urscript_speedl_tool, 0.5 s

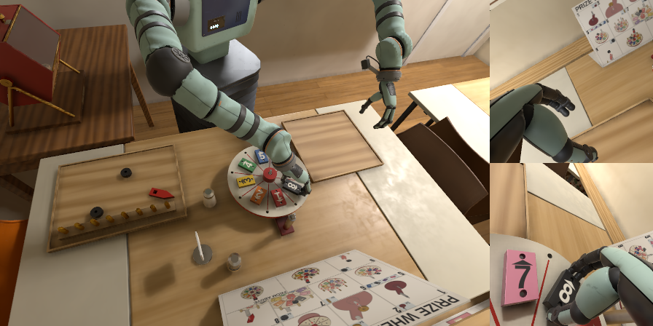R 194 637 341, -1 100 0, 88 1 -48, 49, tips 12 7 104, 18 68 105, 3 69 105. L 436 513 530, -27 96 -13, -41 1 91, 57, tips 13 -4 104, 18 -74 105, 4 -74 105. Base. Camera 706, 5 83 55, 100 -7 0

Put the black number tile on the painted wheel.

speedl(in_tool([0.000, 0.000, 0.001, 0.02, 0.00, 0.00]), a=5) # right
rq_move(79) # right
set_thumb([-0.004, -0.049, 0.006]) # right
set_index([0.001, 0.031, 0.004]) # right
set_middle([0.000, 0.025, 0.003]) # right
speedl(in_tool([0.000, 0.000, 0.000, 0.00, 0.00, 0.00]), a=5) # left
rq_move(72) # left
set_thumb([0.000, 0.000, 0.000]) # left
set_index([0.000, 0.000, 0.000]) # left
set_middle([0.000, 0.000, 0.000]) # left
set_base([0.000, 0.000, 0.000])
